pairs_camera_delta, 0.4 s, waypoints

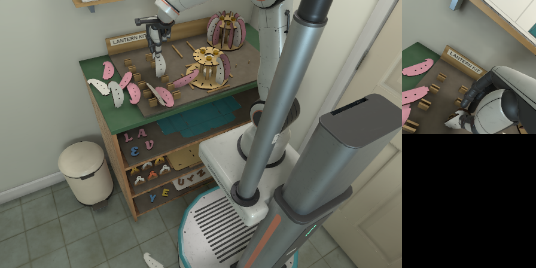R -193 -358 1205, -7 66 75, -39 -71 58, 13, tips 21 49 177, 34 84 178, 9 84 178, -14 57 94, -30 56 84. Base. Camera 1699, 7 -65 -75

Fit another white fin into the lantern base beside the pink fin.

position x=+0 y=+0 z=+0 grip=-12 thumb thumb_x=+0 thumb_y=+6 thumb_z=+0 index index_x=+0 index_y=-7 index_z=+0 middle middle_x=+0 middle_y=-7 middle_z=+0 ring ring_x=+0 ring_y=+0 ring_z=+0 little little_x=+0 little_y=+0 little_z=+0 | base forward=+0 left=+0 turn_left=+0.0
